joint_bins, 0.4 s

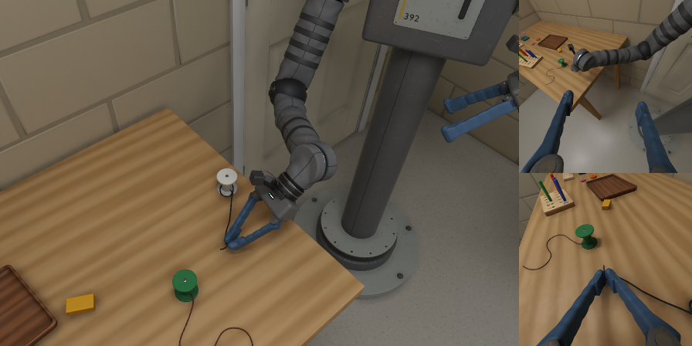R joints 27 12 -26 91 10 -104 -87, 669 -287 34, 60 -49 -63, -63 -77 1, 1. L joints 43 44 -25 137 -121 99 -57, 394 74 290, 15 -74 -66, -96 4 -27, 124. Camera 1180 -78 915, -62 -19 -76, -33 94 4

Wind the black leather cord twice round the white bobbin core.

130 146 147 115 131 135 133 1 128 128 128 128 128 128 128 255
